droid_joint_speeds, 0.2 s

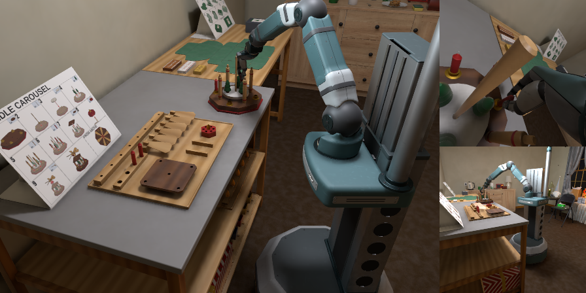R joints 66 34 89 20 0, 335 -593 846, 0 0 -100, 40 -91 0, 4, tips 15 32 124, 16 57 126, 7 45 63. Torso joints 474. Base. Camera 423 937 1486, 1 -83 -56, -100 -1 -1

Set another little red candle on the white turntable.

[0.00, -0.05, -0.03, 0.08, 0.00, 0.91, -0.004, -0.019, 0.001, -0.005, 0.021, 0.002, 0.000, 0.000, 0.000, 0.000, 0.000, 0.000, 0.00]
